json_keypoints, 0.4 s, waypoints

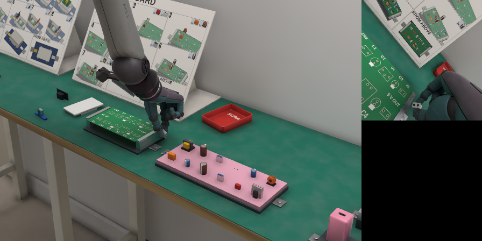R 486 275 42, 11 -6 -99, 48 88 0, 0, tips 15 36 125, 16 57 126, 6 44 71, -10 41 63, -21 39 57. Camera 523 -934 726, 0 88 -48, 100 0 0
{"arm": {"points": [473.0, 282.2, 160.9, 480.9, 266.3, 41.8, 490.4, 283.9, 41.7], "thumb": [14.7, 35.7, 124.8], "index": [15.8, 57.4, 125.8], "middle": [6.3, 44.0, 71.0], "ring": [-9.7, 40.8, 62.6], "little": [-21.1, 39.2, 56.9]}}

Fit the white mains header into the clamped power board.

{"arm": {"points": [470.8, 284.6, 189.7, 478.7, 268.8, 70.5, 488.1, 286.4, 70.5], "thumb": [14.9, 39.2, 124.0], "index": [16.5, 53.1, 124.6], "middle": [6.2, 43.8, 71.5], "ring": [-9.7, 41.0, 62.4], "little": [-20.5, 39.1, 57.4]}}
